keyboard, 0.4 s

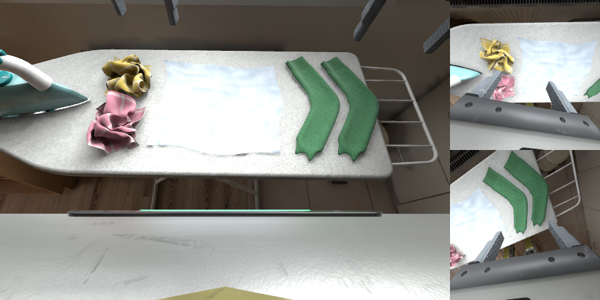R 259 226 289, 0 100 0, 97 0 -26, 94. L -143 253 389, 0 100 0, 97 0 -26, 94. Base. Head 0 66. Camera 1325, 0 91 41, 100 0 0

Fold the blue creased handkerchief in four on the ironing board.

R> a23 f30 s14 e13 x10 L> a2 f26 s28 e13 x11
